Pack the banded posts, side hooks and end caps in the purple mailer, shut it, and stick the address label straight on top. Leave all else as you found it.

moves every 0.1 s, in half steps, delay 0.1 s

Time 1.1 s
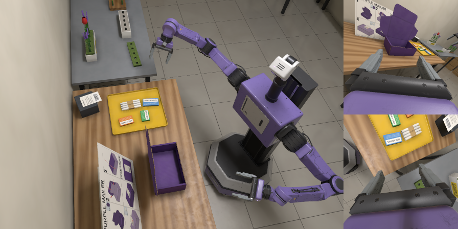C555 R496817564470590469405469504094e574821601 L590832378405507529527482594094e722847382

hold
R500496500 L500496500
R500488500e500488500 L500488500e500488500
R500474500e500474500 L500476500e500474500
R500460500e500460500 L500460500e500458500
R500446500e498448499 L500446500e500448500
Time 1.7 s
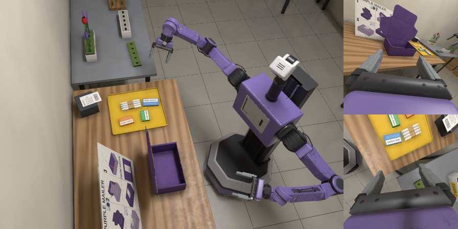C555 R496815564470590469405470504094e574817601 L590830378405507529527482594094e722844381

R500434500e497438497 L500434500e498440499
R500428500e497434497 L500428500e500436497
R500432500e498436499 L500432500e500438497
R500440500e500442500 L500440500e500442500
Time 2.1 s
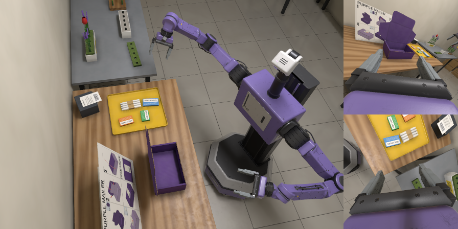C555 R496805564470590469405470504094e574808601 L590820378405507529527482594094e722834381

R500440500e500442500 L500440500e500442500
R500440500e500440500 L500440500e500440500
R500440500e502440501 L500440500e502440501
R502440501e502440501 L502440501e502440501
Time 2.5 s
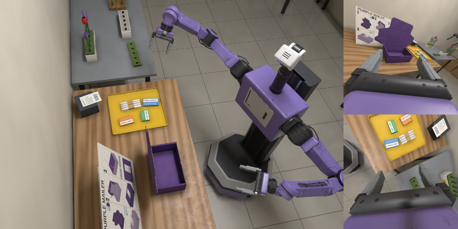C555 R496795564470590469405470504094e574798601 L590810378405507529527482594094e722825381

R502442501e502442501 L500442500e502440501
R500440500e502440501 L500440500e500440500
R500440500e500440500 L500440500e500438500
R500440500e500440500 L500440500e500440500
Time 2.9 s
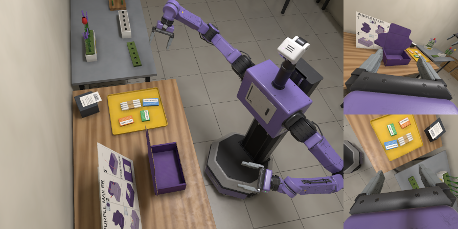C555 R496786564470590469405470504094e574789601 L590801378405507529527482594094e722816381

R500440500e500440500 L500440500e500440500
R500440500e502440501 L500440500e500440500
R500446500e503442503 L500446500e502442501
R500456500e505450504 L500456500e502448504
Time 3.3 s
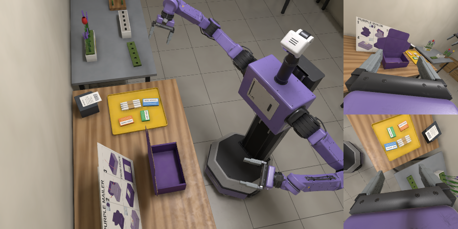C555 R496776564470590469405470504094e574779601 L590791378405507529527482594094e722806381

R500470500 L500470500e503464503
L500484500
hold
hold
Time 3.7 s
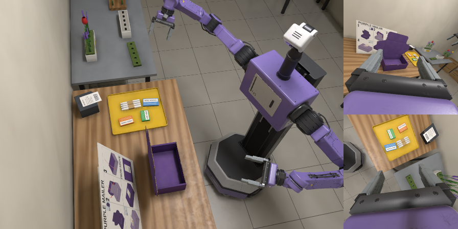C555 R496772564470590469405469504094e574775601 L590787378405507529527482594094e722802381

hold
hold
B504500498
B515500492
B530500484
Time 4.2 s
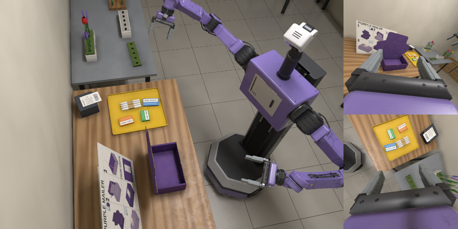C555 R496771564469590469405469504094e573775601 L589786378405507529528482594094e719802380

R491504495 B542499478
R488506496 B546499477
B539499480
R503498502 B524500488
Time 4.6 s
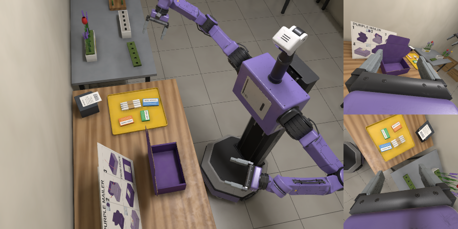C555 R483772565468590471405470510094e564775598 L565787374407507535533482592094e696802368

hold
L517492504
hold
hold
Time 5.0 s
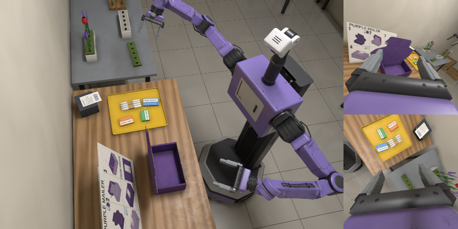C555 R483771567467590471406469512094e563775598 L562786374407507537535482592094e693802367

R492504497
hold
hold
hold
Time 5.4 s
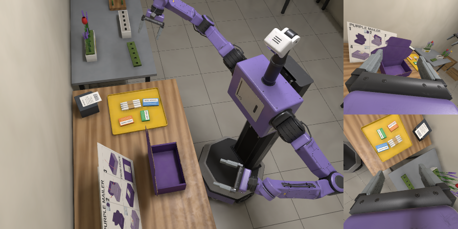C555 R481772566468590471405470512094e563775597 L561787374407507536535482592094e693802367

hold
hold
hold
hold
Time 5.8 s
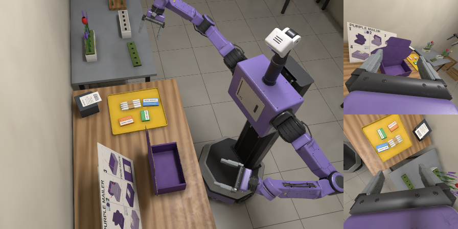C555 R482772566467590471405470512094e563775597 L561787374407507536535482592094e693802367

hold
Le501492498
Le505476496
Le509458494
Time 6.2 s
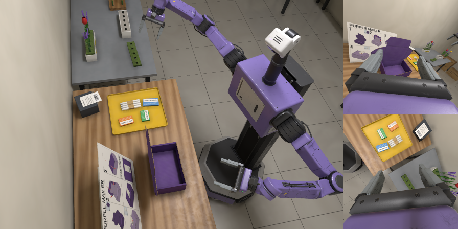C555 R482772566467590471405470512094e563775597 L561787374407507536535482592094e693801367

Le512448494
Le507444493
Le505446493
Le503452495
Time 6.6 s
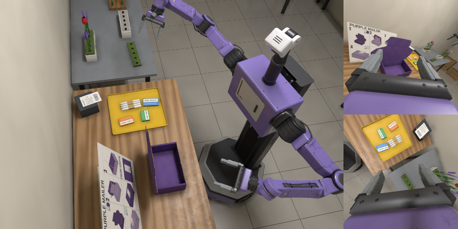C555 R482772567467590471405470512094e563775597 L562787374407507536535482592094e695792366

Le505452496
Le502454497
Le502456497
Le500460497
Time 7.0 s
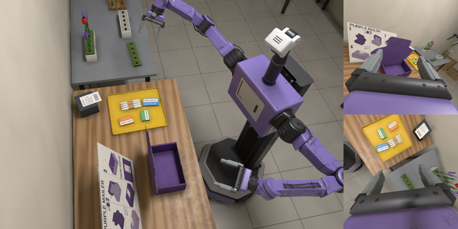C555 R482772566467590471405470512094e563775597 L561787374407507536535482592094e696785365

Re500498500 Le500460500
Le499458502
Le497460500
R500504497500502500486 L498500499499498502460e497464500
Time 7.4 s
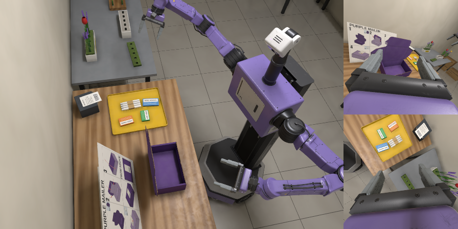C555 R482772566467590471405470512094e563775598 L561787374407507536535482592094e696779365

R497514490497506500500 L494500491496492502500e497476500
R491534479492512501500 L487502481489482505500
R482562463486522502500 L479504471485470507500
R475588448480532503500 L472506463480462508500
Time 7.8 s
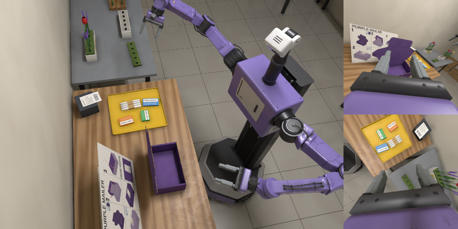C555 R481774565466589471406469516080e564777598 L560787372405507531530485594054e695776365

R472606436477540505500 L469506458479456509500
R469614429474544506500 L468506452479454509500
R469618426471546506500 L469508451479454509500
R470620425471546506500 L469508451477452508500
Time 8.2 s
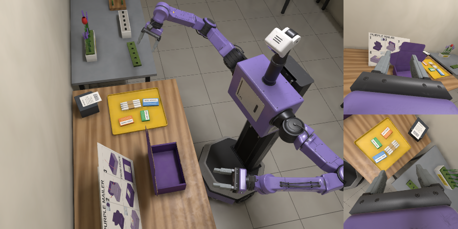C555 R476791555457585469413470539080e569785601 L555788365400504508508497600054e694783364

R469620426471544506500 L466508451478452507500
R471622428471544506500 L465506453478450507500
R469620429470544508500 L464506450480450508500
R469622429470546508500 L464508447481450506500
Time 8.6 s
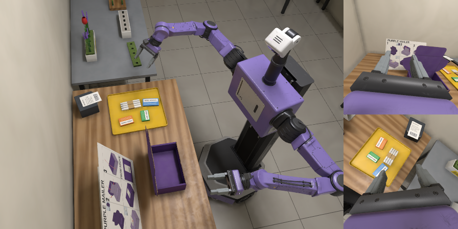C555 R471809544447579469426475563080e571788601 L550789358402500482482509598054e686788360

R469620429471546506500 L462510443482450504500
R469620429471546506500 L454516440484452498500
R469620429473544508500 L441528438488456489500
R470620432473544508500 L430540440493468478500
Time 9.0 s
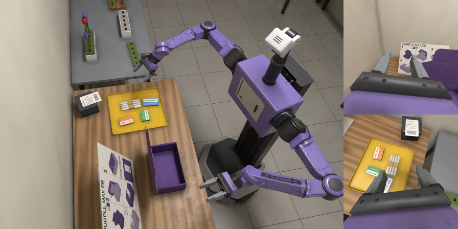C555 R466828533437573472446484582080e566785599 L544791349409496458458518589054e672781354

R471620433473542508500 L430548453502488470500
R475610438474540506500 L438548470508508464500
R482590446479530505500 L452544485514522463500
R490564459485522504500 L462538498517532463500
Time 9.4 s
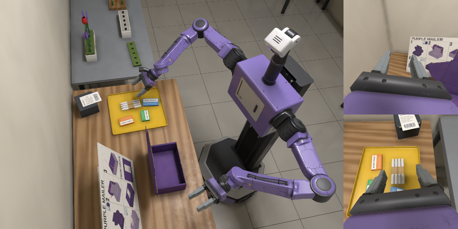C555 R461846523429567478467495594080e553777590 L533799342413510452456525586054e661775352

R494536474 L470532504515536464500
L473528510516540467500
L477528515515542469500e483446507
L478526517515542472500
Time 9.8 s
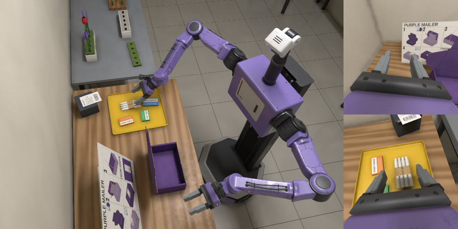C555 R460853519427565480474500597080e548777586 L528805342410531471478524594054e659770352

L482522519513538475500
L486516512511532478500
L492510501508526481500e384308597
L495502489507524483500e362324622
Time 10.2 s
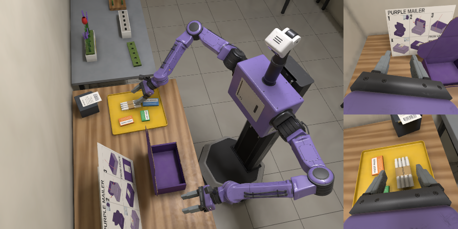C555 R460852519426565480474500597080e548777586 L524810347411546494503518598054e648748359

L497504493508530479500e365382615
L497512505510538473500
L497520515512544469500
L496526519512546469500
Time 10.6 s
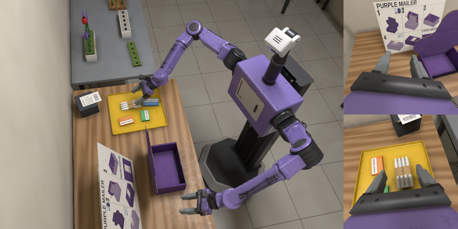C555 R460853519426565480474500597080e548777586 L523810345417555510520513597054e629734374

L498526520511544471500
L500522517509538474500
L501516513507530480500
L501510508
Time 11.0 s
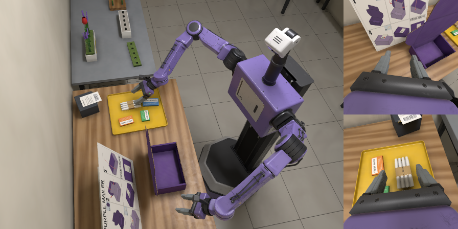C555 R460853519426565480474500597080e548777586 L523814348431565531543503590054e619738376

L501504506503510495500
L500500503501504498500
hold
L500500500
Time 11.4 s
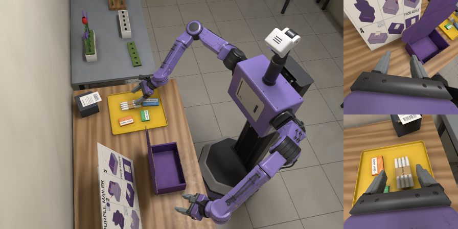C555 R460853519426565480474500597080e548777586 L523815349435567536549500587054e617740375

hold
hold
Re506516509
Re507526510
Re512534514 Le501500498
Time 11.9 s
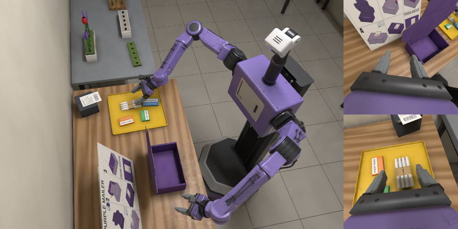C555 R460853519427565480474500597080e549779587 L523815349435567536549500587054e617740375

Re512534514 Le500500500
Re512534511 Le501500498
Re513530509
Re511528508
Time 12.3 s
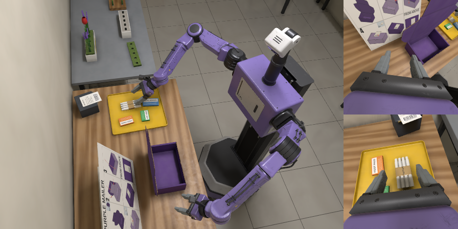C555 R460853519427565480474500597080e551784589 L523815349435567536549500587054e617740375

Re511524508
Re511528505
hold
Re509526504
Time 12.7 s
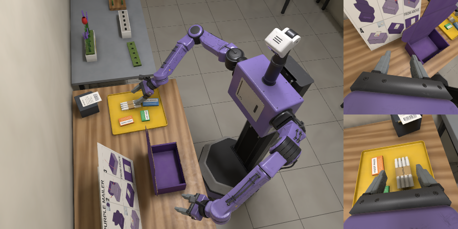C555 R460853519427565480474500597080e552788589 L523815349435567536549500587054e618740375

hold
Re511526505
Re511526505
hold
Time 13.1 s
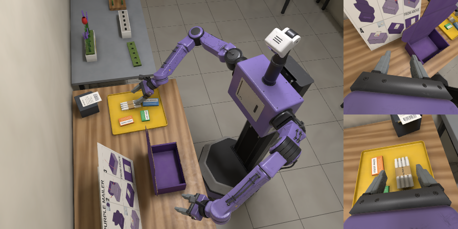C555 R460853519427565480474500597080e553792590 L523815349435567536549500587054e618740375

hold
hold
R500500500
hold
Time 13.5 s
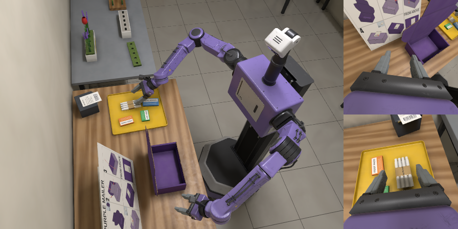C555 R460853519426565480474500597080e554793590 L523815349435567536549500587054e618740375

hold
R496510499
R488522499
R476544495500498500500e487530481
R465560495
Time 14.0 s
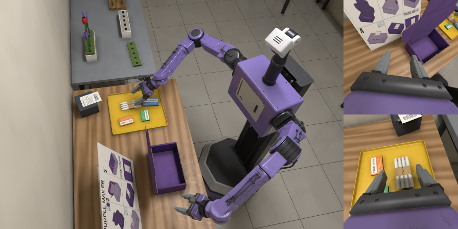C555 R458855519426565480474500597080e553795589 L523815349435567536549500587054e618740375

R461570492
R466568493
R476556495
R488542496
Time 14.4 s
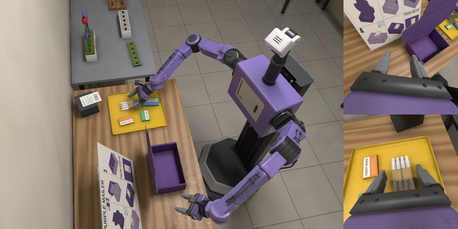C555 R453866518427565480473500596080e550801584 L523815349435567536549500587054e618740375

R494526498500498500500
hold
hold
hold
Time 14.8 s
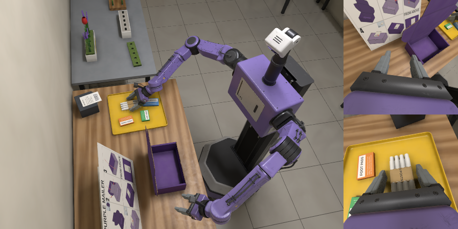C555 R452869518427565479472500596080e549802583 L523815349435567536549500587054e618740375

R500502500500500500500
R500502500500500500460
R500502500500500500460
R500502500500500500460
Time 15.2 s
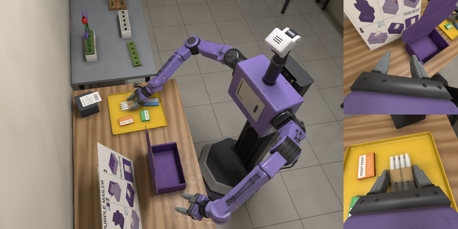C555 R452869518427565479472500596060e549802583 L523815349435567536549500587054e618740375

R500504500500500500490
R500504500500500500490
R500504500500500500490
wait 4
R500486500
R501466498
R509442487
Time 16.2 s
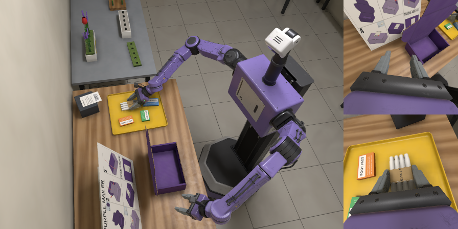C555 R452868518427564479472500596060e549802583 L523815349435567536549500587054e618740375

R525428471500502500500
R549434444
R568448418
R581460403500502500500e489510485
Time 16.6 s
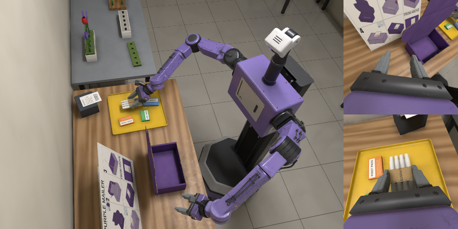C555 R457858512426564479473500596060e549798585 L523815349435567536549500587054e618740375

R588466393e485518477
R592468391500504500500
R592468391
R593470390
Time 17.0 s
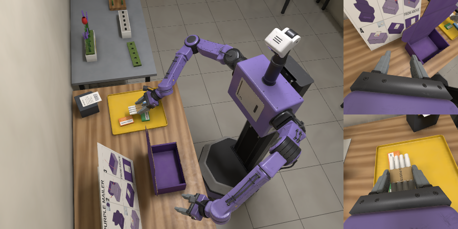C555 R470853496426564480474500597060e546801580 L523815349435567536549500587054e618740375

R590470390500502500500
R590470390e461528423
R587470388500504500500
R584474385
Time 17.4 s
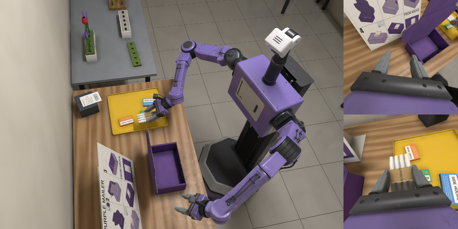C555 R484848479426564481475500597060e540805570 L523815349435567536549500587054e618740375

R576476380
R566482375500502500500
R555488370498504499500e470514366
R546492366e479512357
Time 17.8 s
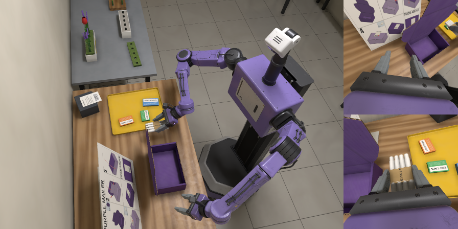C555 R496845460426564483477500597060e534808551 L523815349435567536549500587054e618740375

R537494362e489508353
R532496358500502500500e499504352
R530498357e512502352
R529498356500502500500e524500353
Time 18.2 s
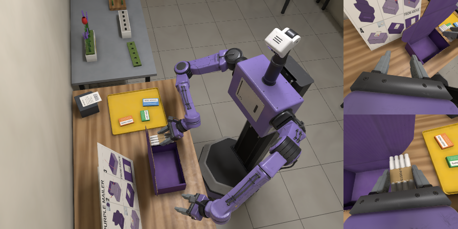C555 R502844438426565484479500598060e533809527 L523815349435567536549500587054e618740375

R528498358e537498355
R528498360500502500500e548496360
R527498369
R522498393
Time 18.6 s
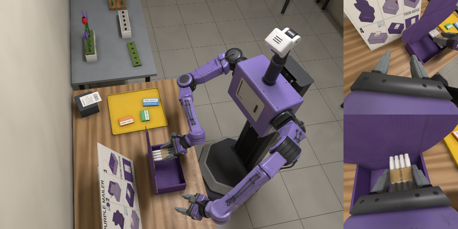C555 R506844416425565486481499598060e539808505 L523815349435567536549500587054e618740375

R517500421497500500500
R508500454
R503500478
hold
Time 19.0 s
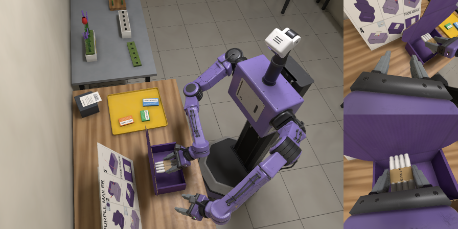C555 R509844403425565486481500598060e545807495 L523815349435567536549500587054e618740375

hold
hold
hold
R497512500502500494500
R494528501502502487500
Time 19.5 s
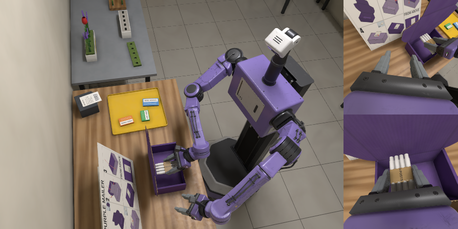C555 R509844403426565485481500598060e545807495 L523815349435567536549500587054e618740375

R490554497506502475500
R486574495505500465500
R483588496506500460500
R485592497506500460500
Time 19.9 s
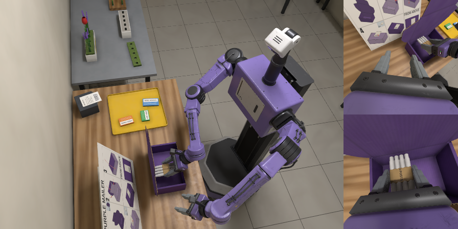C555 R506854402437577489482500598060e548810492 L523815349435567536549500587054e618740375

R490584497505500469500
R494574498503500478500
R497558500
R500546500
